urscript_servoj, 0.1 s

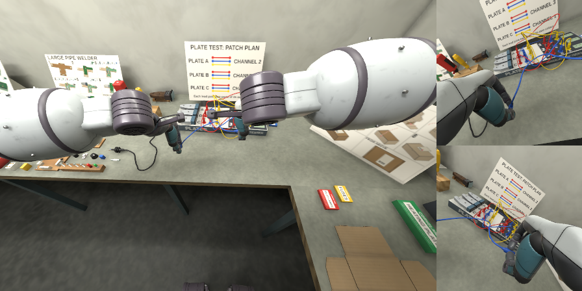R joints 127 42 -101 136 50 -90 98, 593 -66 981, 6 -5 -100, 100 -5 6, 0, tips 25 43 133, 28 67 135, 9 55 79. L joints 106 63 -86 137 52 -81 92, 569 173 911, -12 -17 -98, -97 -21 16, 0, tips 22 -44 153, 26 -70 155, 9 -56 79. Torso joints 410. Base. Camera 222 3 1356, 63 3 -78, 4 -100 0
servoj([2.2244, 0.7416, -1.7600, 2.3792, 0.8755, -1.5691, 1.7123]) # right
rq_move(255) # right
set_thumb([0.025, 0.043, 0.133]) # right
set_index([0.028, 0.067, 0.135]) # right
set_middle([0.009, 0.055, 0.079]) # right
servoj([1.8562, 1.0975, -1.5031, 2.3868, 0.9162, -1.4116, 1.6011]) # left
rq_move(255) # left
set_thumb([0.022, -0.044, 0.153]) # left
set_index([0.026, -0.070, 0.155]) # left
set_middle([0.009, -0.056, 0.079]) # left
set_torso([0.410])
set_base([0.000, 0.000, 0.0000])

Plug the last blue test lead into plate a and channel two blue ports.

servoj([2.1571, 0.8195, -1.8175, 2.3821, 0.7548, -1.5072, 1.6865]) # right
set_thumb([0.028, 0.055, 0.128]) # right
set_index([0.030, 0.055, 0.128]) # right
set_middle([0.009, 0.055, 0.078]) # right
servoj([1.8419, 1.1199, -1.4673, 2.3616, 0.9408, -1.2527, 1.5297]) # left
rq_move(254) # left
set_thumb([0.025, -0.059, 0.148]) # left
set_index([0.028, -0.055, 0.149]) # left
set_middle([0.009, -0.055, 0.080]) # left
set_base([0.000, 0.000, -0.0002])
